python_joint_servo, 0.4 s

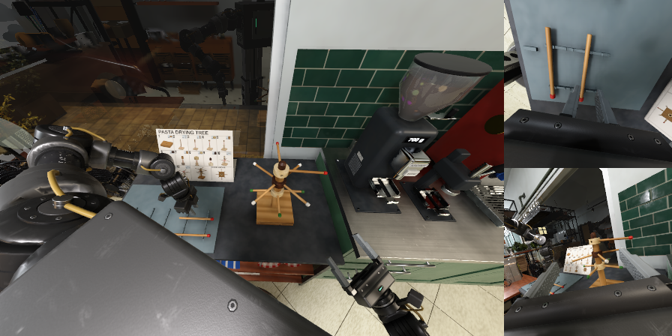R joints 22 55 -89 117 36 25 -144, 372 -130 1092, 48 84 24, 87 -50 0, 110. L joints 54 74 -98 113 -47 -23 51, 319 447 901, 6 -7 -100, 93 36 3, 28. Torso joints 916. Base. Camera 119 37 1610, 58 31 -75, 47 -88 0
right.servo_j([0.389, 0.955, -1.552, 2.038, 0.622, 0.439, -2.515])
right.gripper.move(0.110)
left.servo_j([0.949, 1.291, -1.716, 1.979, -0.824, -0.394, 0.886])
left.gripper.move(0.028)
torso.move(0.916)
base.move(0.000, 0.000, 0.000)

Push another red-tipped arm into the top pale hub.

right.servo_j([0.388, 0.954, -1.551, 2.036, 0.623, 0.441, -2.514])
left.servo_j([0.909, 1.288, -1.785, 1.901, -0.708, -0.359, 0.884])
